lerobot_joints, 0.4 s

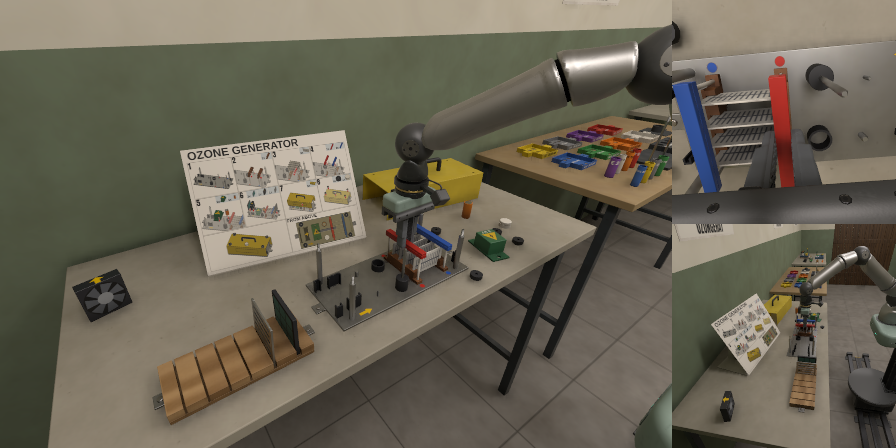R joints -9 43 21 80 -16 60 33, 600 228 91, 0 0 -100, 0 100 0, 13. Torso joints 475. Base. Camera 136 697 511, 74 -45 -51, -53 -85 -1
{"j1.pos": -9.1, "j2.pos": 42.5, "j3.pos": 20.9, "j4.pos": 80.1, "j5.pos": -16.1, "j6.pos": 60.5, "j7.pos": 33.0, "grip.pos": 12, "t1.pos": 474.8, "forward.pos": 0.0, "left.pos": 0.0, "turn_left.pos": 0.0}

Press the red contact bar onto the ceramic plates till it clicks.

{"j1.pos": -9.3, "j2.pos": 43.4, "j3.pos": 20.6, "j4.pos": 80.5, "j5.pos": -16.4, "j6.pos": 59.3, "j7.pos": 33.1, "grip.pos": 0, "t1.pos": 474.8, "forward.pos": 0.0, "left.pos": 0.2, "turn_left.pos": 0.0}
